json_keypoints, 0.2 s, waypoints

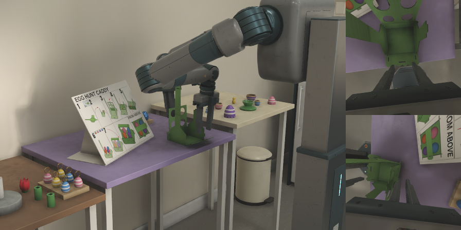R 645 23 105, -17 0 -98, 98 2 -17, 16. L 448 20 78, 8 0 -100, 2 -100 0, 61. Base. Camera -778 1526 661, 66 -70 -26, -73 -69 0
{"right": {"points": [666.3, 22.8, 222.9, 627.8, 22.5, 107.8, 662.9, 23.1, 101.6]}, "left": {"points": [438.4, 20.3, 197.1, 448.9, -20.3, 77.6, 447.6, 60.9, 77.4]}, "base": [0.0, 0.0, 0.000]}

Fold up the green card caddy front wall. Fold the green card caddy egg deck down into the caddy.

{"right": {"points": [666.4, 22.4, 222.6, 627.9, 22.4, 107.6, 663.0, 23.0, 101.4]}, "left": {"points": [430.0, 19.8, 175.7, 427.7, -21.3, 55.9, 426.4, 59.9, 55.6]}, "base": [0.0, -0.1, 0.000]}
